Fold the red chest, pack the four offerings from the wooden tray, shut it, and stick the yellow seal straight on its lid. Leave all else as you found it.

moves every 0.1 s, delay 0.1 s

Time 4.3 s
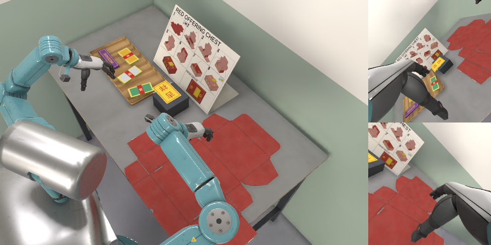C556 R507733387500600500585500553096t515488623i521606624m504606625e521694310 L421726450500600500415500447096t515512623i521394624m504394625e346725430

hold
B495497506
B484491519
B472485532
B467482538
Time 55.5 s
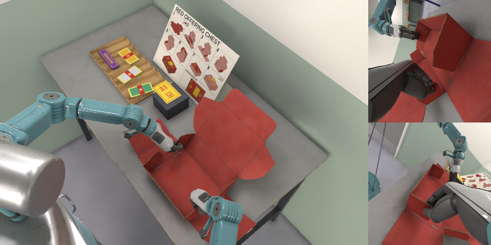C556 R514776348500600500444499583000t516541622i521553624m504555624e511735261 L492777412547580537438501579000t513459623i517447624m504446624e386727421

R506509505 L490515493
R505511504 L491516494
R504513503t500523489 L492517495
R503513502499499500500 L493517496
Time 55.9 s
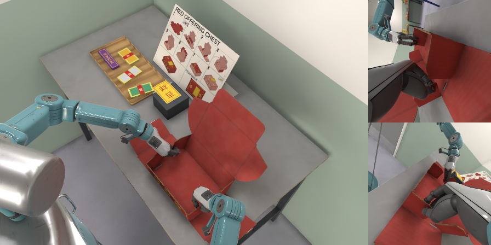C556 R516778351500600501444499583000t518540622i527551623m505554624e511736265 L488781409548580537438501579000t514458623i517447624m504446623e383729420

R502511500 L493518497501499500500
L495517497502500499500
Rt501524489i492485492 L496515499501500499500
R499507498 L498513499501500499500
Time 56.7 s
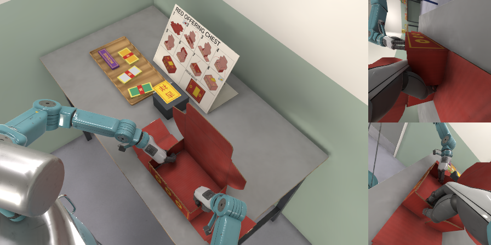C556 R517779351499600501444499583000t516541622i523552623m505554624e511736266 L486789407551577539438501579000t515459623i517447623m504446623e380733418

L499509501501500501500
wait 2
Rt504523490
Rt502512496i498492497m500496498
R500506499t500500499i500499500m500499500 Lt506475488i503516493
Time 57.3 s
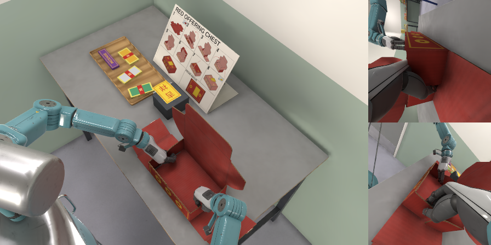C556 R517779351499600501444499583000t517540622i523552623m505554624e511736266 L486789407550577539438500579000t516459623i517447623m504446623e380733418

R500505499t500499500i500501500m500501500
R500504499t500499500i500501500m500502500
R501500499t500501500m500501500
R501494500t500500499m500501500
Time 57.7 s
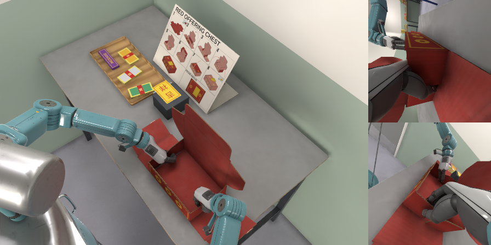C556 R517780351500600500444500583001t516538623i524554624m505556625e511736266 L486789407550577539438500579000t516459623i518447624m505446623e380733418

R501487500t500494500i500506500m500507500
R500480501500499500500t499490501i500510500m500508500
R501477501i499509501
R501476500500499500500t499493501i498508501m500506500
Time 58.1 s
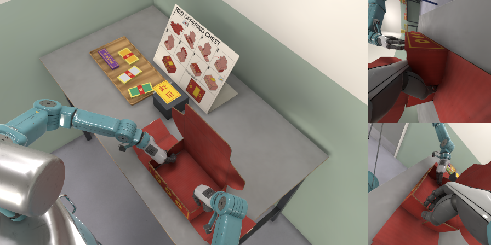C556 R517774351500600500443500582015t516532623i524561624m505562625e512734266 L486789407550577539438500579000t516459623i518447624m505446623e380733418

R504478499501502502500t500494501i498506501m500506501e506490496
R507481499503506504500t500495501i499506501m500506501
R511486498505511506500t500495500i499505500m500505500
R512490497506514508500t500496500i499504500m500504500
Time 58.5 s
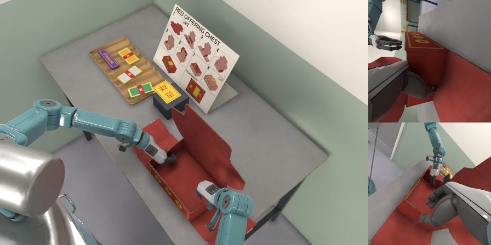C556 R519765350496600503448495585029t515525624i522569626m505569625e514731265 L486789407550577539438500579000t516459623i518447624m505446623e380733418

R514493495506515508500t500496500i500504500m500504500
R514495495506515508500t500497500i500503500
R514498493506516508500t500496500i500504500m500504500
R514500490506516508500
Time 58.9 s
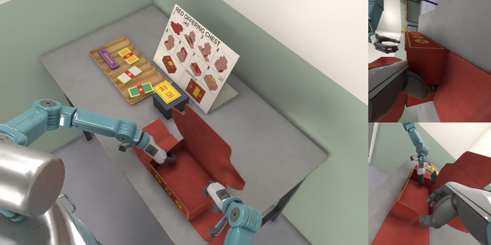C556 R524762349486598514469483593038t515521624i521573625m505574625e513732258 L486789407550577539438501579000t516459623i518447624m505446623e380733418

R514502485505516509500t500496500i500504500m500504500 Lt504475488
R515505481504516509500
R515507476503516509500t500496500i500503500m500503500
R515509471502516509500i500502500
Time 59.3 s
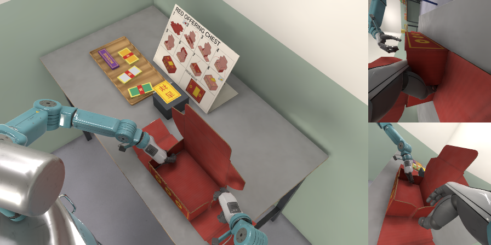C556 R530763342479595524494474596046t515517624i521578625m505578625e511735248 L486789407550577539438501579000t515459623i518447624m505446623e380733418

R516511466501517509500t500496500i500504500m500503500
R516513462500517509500i500503500
R516514461500516509500t500496500i500504500m500504500
R516515460500516509500
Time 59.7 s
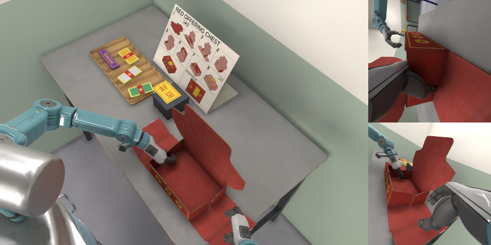C556 R536767328473591531521474594053t515513624i521581625m504581625e506734234 L486789407550577539438501579000t515459623i518447624m505446623e380733418

R515516462500516510500t500496500i500504500m500504500
R513517466500516510500e489491475
R509520473499516510500t501496500i500504500m500504500
R505523480499515510500
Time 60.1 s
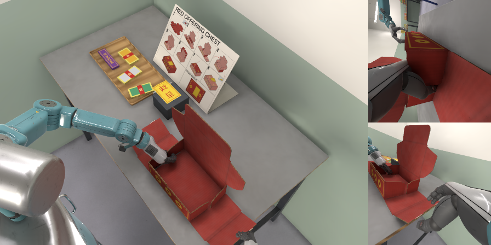C556 R542773313469587539546478586061t515509624i521585625m504585625e501732222 L486789407550577539438501579000t515459623i518447624m505446623e380733418

R502526487499515510500t500496500i500503500m500504500
R499528493499515511500
R498523497499512509500i500502500
R499512499
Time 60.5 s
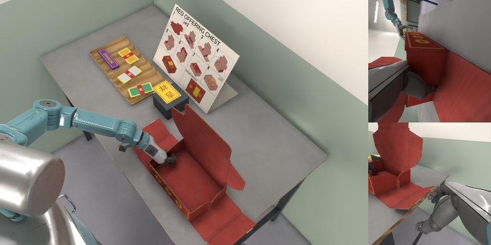C556 R542784308465582545566488574068t515505624i521588625m504589625e497732218 L486789407550577539438501579000t515459623i518447624m505446623e380733418

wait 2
Lt504475488m500505498
R499501503
R493505511499501501500
R486510520498502501500
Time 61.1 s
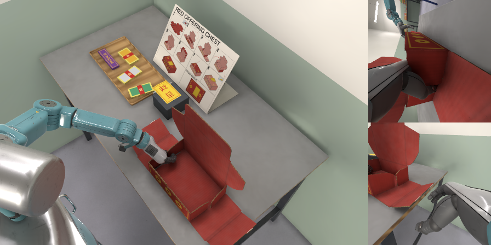C556 R542785308464582545568490572069t515505624i521589625m504589625e496733218 L486789407550577539438501579000t515458623i518447624m504446623e380733418

R482510526495502499500
R481507527493501496500
R481502526492500495500
R482500524492500494500
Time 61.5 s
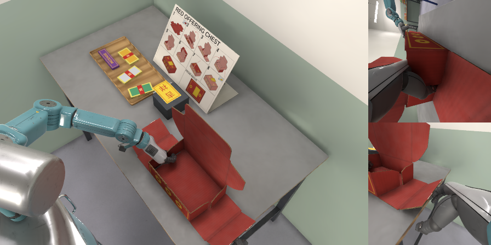C556 R535789317467585541570493571069t515505624i521589625m504589625e497735221 L486789407550577539438500579000t515458623i518447624m504446623e380733418

R485500521493500494500
R489499517495500495500
R494493511500496497500
R497487507505491499500i501500500
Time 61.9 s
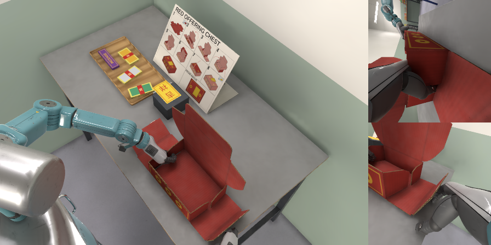C556 R529789325474591532570494571069t515505624i520589625m504589625e497739226 L486789407550577539438501579000t515458623i518446624m504446623e380733418

R499485504508487499500
R500486505509484498500i502500500
R502488506510483497500i503501500
R502489508511483496500m500499500 Lt503476488i502518491m500504499
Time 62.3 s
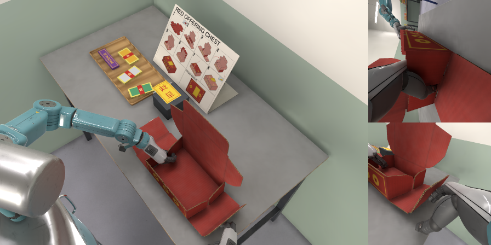C556 R528784327471589536557486581068t515505624i519587625m504589625e500735225 L486789407551576540438501579000t515458623i518446624m504447623e380733418

R501490509511483495500
R501490510511483495500t500501500i503504500
R500489511510483495500
R499486512509484494500m500499500 Li503519491
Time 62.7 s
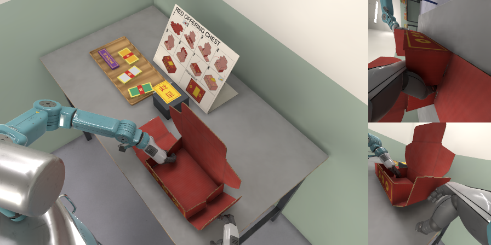C556 R528779330467585542535470589067t515505624i521586625m504588625e501737228 L486789407550577539438500578000t515458623i517446624m504446624e380734417

R499483513509484492500i501503500
R498483514508484492500t500501500m500499500
R496484517507483492500i500502500 Lt502476488i500516492
R494486520507483492500t500502500i500501500
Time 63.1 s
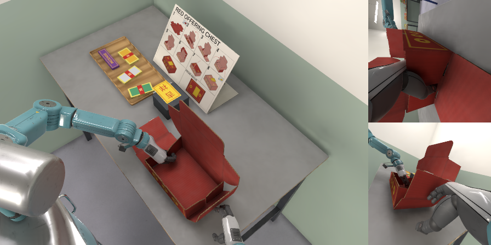C556 R527772335465583544511457589067t515505624i522587625m504588625e502740236 L486789407551576540438501578000t516458623i520446624m504447624e380733418

R492489524506483491500i500501500m500499500
R491492526505484490500i500501500m499500500 L499508501i502519491m500503499
R491495527504484490500i500501500m500499500
R491499527502484489500t500502500
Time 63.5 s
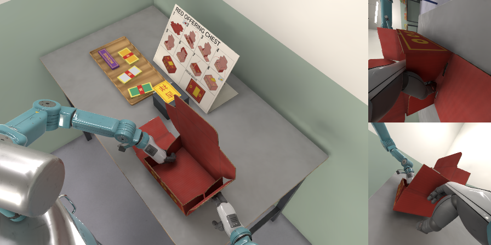C556 R524767344465583544484449584064t515507624i521586626m504586625e505741248 L486789407551576540438501578000t515458623i518445624m504447624e379733418

R491502526500484488500i499500500m501499500 Lt502476488i498516493m501505497
R491506525498484488500i500501500
R492511522496486487500t500501500i500502500m500501500
R493514519494489486500
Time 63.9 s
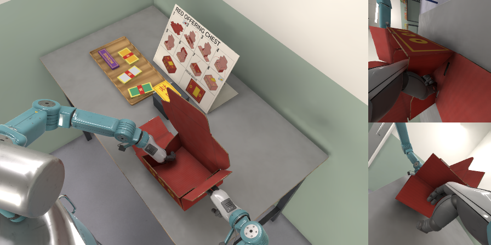C556 R522766352469587539458451576057t515508624i521582625m504580625e509739261 L486788408551576540438501578000t517460623i520446624m505450622e379733418

R494512513494493490500i500504500m500508501
Ri500505500m500512502
Ri500506500m500515502
Rm500517502
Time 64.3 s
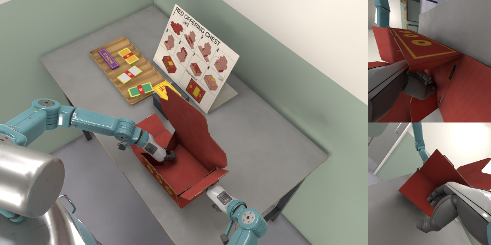C556 R522769356477592533445460573054t515509624i521581625m504574624e510737266 L486787409552575540438501578000t516460623i518446624m505450622e379733418

R495504507i500506500m500519501
Rt500502500i500505500
R495508508497500493500m500519501
R494514510496501486500t500503500i500501500m500513501
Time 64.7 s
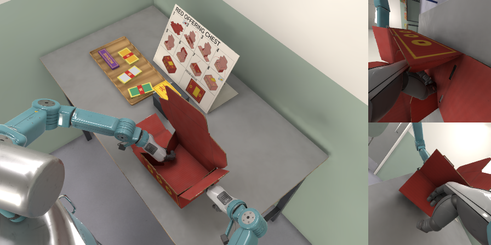C556 R522769355477592533445460573054t515509624i521582625m504576625e510737266 L486787409552575540438501578000t516460623i518446624m505450622e379733418

R494516510497502482500t500503500i500498500m500505501
R494515510499503481500t500508500i500494500m499499500
R494514509501503481500t501516498i500489499m499497499
R495515508502503482500t501522496i499485498m500494498
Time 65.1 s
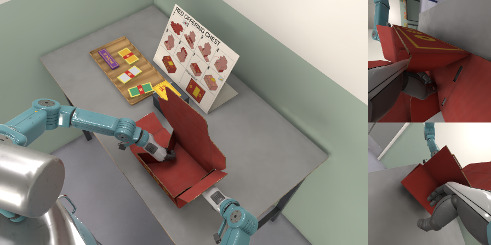C556 R522774357499594533441473576050t515513624i521582625m505575625e509738262 L486787409551575541437500578000t517459623i518445625m505450622e379733418

R495516509502503484500t501522495i499484497m500494498
R495516509502503485500t501513498m500497500
R495514508502503486500t499489504i501504502m500507503
R496513507503503486500t499488505i501506503m500508504e495505494
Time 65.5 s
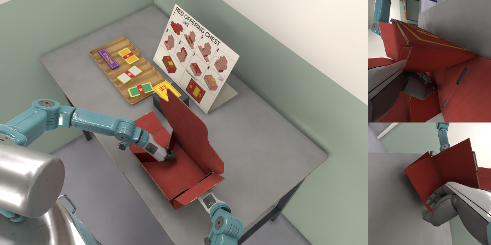C556 R523779358520589540439479577011t516537620i520564623m504562622e506742256 L486788409551575541437500578000t517459623i518445625m505450622e379733418

R498512506504503487500t499490503i501504502m500509503
R498512505504502488500t499500500m499505501
R498510505504502490500t500502500i500497500m499504501
R499508505503502492500t500504500i500498500m499501501
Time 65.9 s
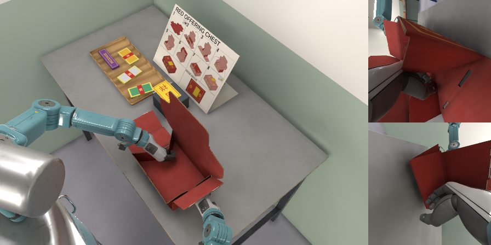C556 R523783358536580547438482577025t515526625i521569625m505563625e503744251 L486788410551576541437500578000t517459623i518445625m505450622e379733418

R501505504502502494500i500495500m500502501
R502503503t500505499i500497499m500501500
R503501501500502498500t501513496i499492498m500497499
R503501500t502518494i499490496m500495498
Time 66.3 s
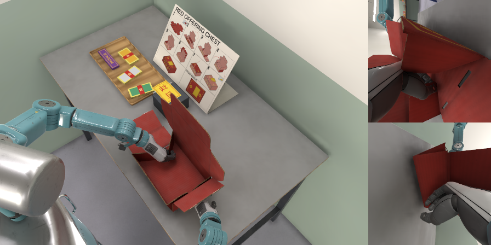C556 R524784359542575552438482576017t515530624i521565625m504560624e501746249 L486789410550576541437500578000t517459623i518445625m505450622e379733418

R504500500t502520493i499488496m500494498
R504500500500501499500t502516493i500489496m500495498
R503501500t500507498i500495499m500498500
Rt500499501i500499500m500501501
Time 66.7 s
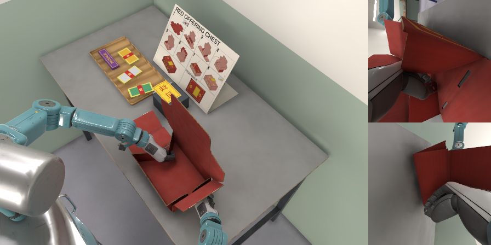C556 R525784359543573552438482576000t517547619i520556622m504553622e501746249 L486789409550576541437500578000t517459623i518444625m505450622e379733418

R501503500t499492504i500503502m500503503
R501504500500502499500t499491503i500504502m500503502
R500505500501502498500t500496502i500501501m500501501
R499505501502502497500t501510496i500492497m500496498
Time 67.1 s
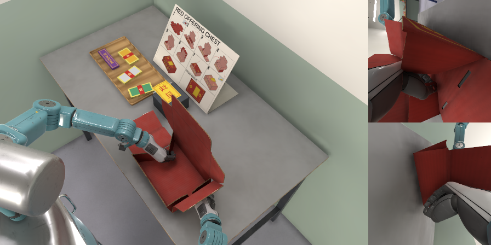C556 R525785358545573552438482577001t516541622i521559624m504555624e501746248 L486789409550576541437500578000t517459623i518444625m505450622e379733418

R499506501502501497500t503522491i499484494m500492497
R499506500501501497500t503522490i499485494m500493497
R500506500501502497500t502513495i500491497m500497499
R500506500502502497500t501504498i501495499m500499500
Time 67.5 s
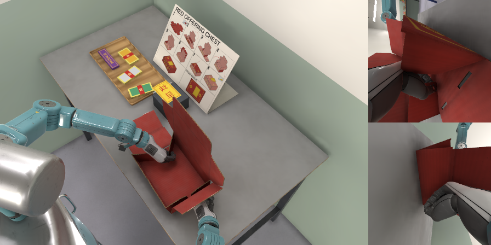C556 R525787358548569555438482576000t516547620i520555623m504550623e499747247 L486789409550576541437500578000t517459623i518444625m505449622e379734418

R500505499501501498500t500497501i501500501m500502502
R500504499t499492502i500503501m500503502
hold
Rt500498501i499500500m500502501
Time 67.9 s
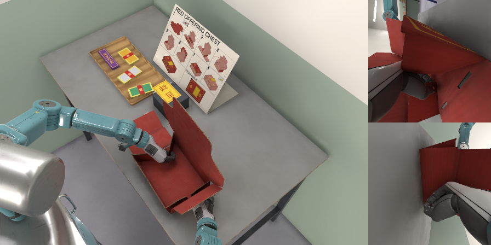C556 R525788358550566556438482577000t516544622i521556625m504550624e498748246 L486789409550576541437500578000t517459623i518444625m505449622e379734418

Rt501512496i499491497m500498499
Rt503523490i499484494m501494497
Rt502519491i499487494m501495497
R501504500500501499500t501511495i500493497m500498499
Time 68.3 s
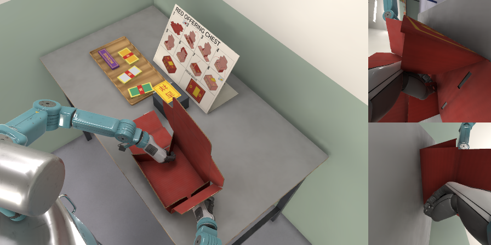C556 R524788358550566555438483577000t515545621i521554624m504549624e498748246 L486789409550576541437500578000t517458623i518444625m505449622e379734418

R500505500501501498500t500502499i500498499m500501500
R500506500t499494501i501503501m499503501
R500506500500500499500t499494501m500504501
R501506500501500499500t499495501m500503501
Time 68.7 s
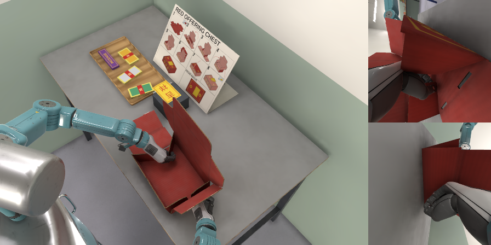C556 R524789358552565556439483577000t515545621i521555624m504549624e497748246 L486789409550576541437500578000t517458623i518444625m505449622e379734418

R501505500501500498500t499499501i500499500m500502501
R501505500t500507498i499494498m500499500
R500506500500501499500t501513495i499491496m500497498
R500506499501501499500
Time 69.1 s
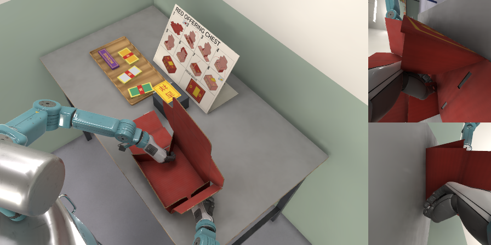C556 R525790358553563557438483576000t515542622i521555624m504550624e497748246 L486789409550576541437500578000t517458623i518444625m505449622e379734418

R501506499t500504499i500498500m500501500
R501506499499500499500t500496502i500503502m500503502
hold
Rt500497501
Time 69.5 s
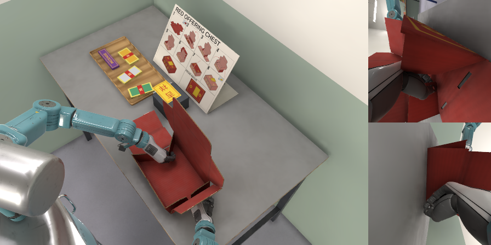C556 R524791358554561558438482576000t515543622i521554624m504550624e497748246 L486789408550576541437500578000t517458623i518444625m505449622e379734418

Rt500499500
Rt500505498i500499499m500500499
Rt501512496i500495498m500498498
Rt502513495i500493497m500497498
R501507500t501505499i500497499m501500500
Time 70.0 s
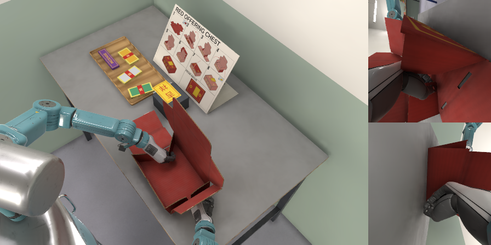C556 R524791358554561558438483576000t515544622i520554624m504549623e497748246 L486789408550576541437500578000t517458623i518444625m505449622e379734418

R501508500t500497501i501502501m500503501
R501510499t500497501
R501511499
R501512499
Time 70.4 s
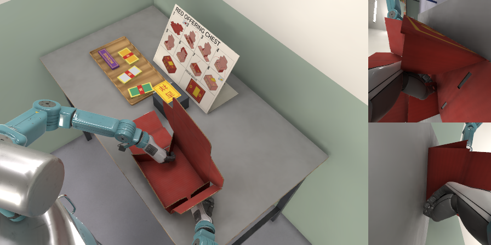C556 R524791358554560559438482576000t515542623i521554624m504550624e497748246 L486789408550576541437500578000t517458623i518444625m505449622e379734418

R501514499
R501515499
R501517499i500502501
R501518499
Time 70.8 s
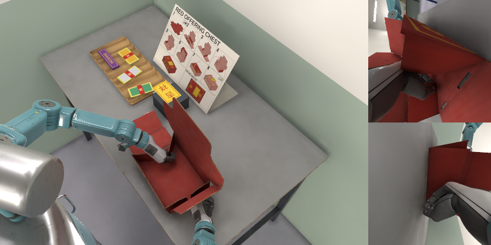C556 R524791358554560559438482576000t515541623i520553624m504549624e498748246 L485789408550576541437500578000t517458623i518444625m505449622e380734418

R501519499t500501500
Ri501502501
hold
hold
R503510497t500501500
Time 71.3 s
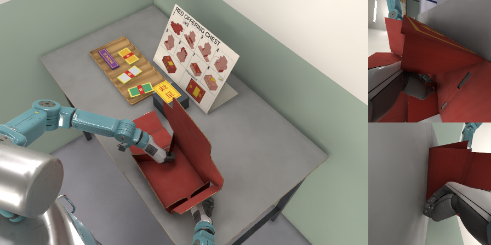C556 R524791358554559559438481576000t515541623i520553623m504549624e498748246 L485789408550576541437500578000t517458623i518444625m505449622e380734417

R505502493496501502500
R508495487497502505500t500500501m500503501
R510489480498504509500t499496501i501500500m500505501 Lt501477490i501518492m500504498
R512485475498506513500t499494501i501502501m500506501
